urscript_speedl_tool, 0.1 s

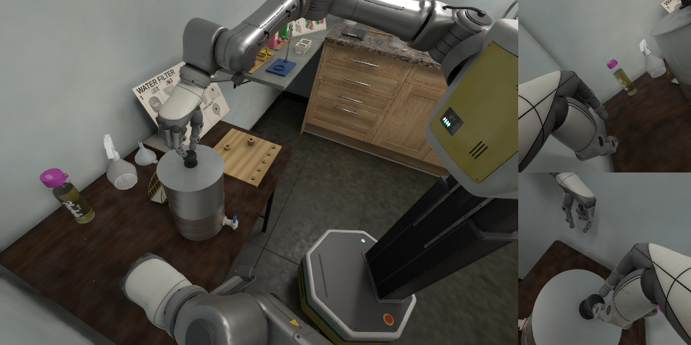R -136 388 421, -1 100 0, -53 0 -85, 4, tips 16 36 134, 17 65 135, 7 47 80, -11 44 71. L -157 487 151, -32 93 19, 80 38 -46, 16, tips 15 -28 134, 16 -74 135, 7 -46 80, -11 -44 71. Base. Camera 710, 6 73 68, 100 -9 0

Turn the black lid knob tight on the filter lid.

speedl(in_tool([-0.002, -0.001, 0.015, -0.01, 0.03, -0.67]), a=5) # right
rq_move(243) # right
set_thumb([0.000, 0.000, 0.000]) # right
set_index([0.000, 0.000, 0.000]) # right
set_middle([0.000, 0.000, 0.000]) # right
set_ring([0.000, 0.000, 0.000]) # right
speedl(in_tool([0.000, 0.000, 0.000, 0.00, 0.00, 0.00]), a=5) # left
rq_move(215) # left
set_thumb([0.000, 0.000, 0.000]) # left
set_index([0.000, 0.000, 0.000]) # left
set_middle([0.000, 0.000, 0.000]) # left
set_ring([0.000, 0.000, 0.000]) # left
set_base([0.000, 0.000, 0.00])
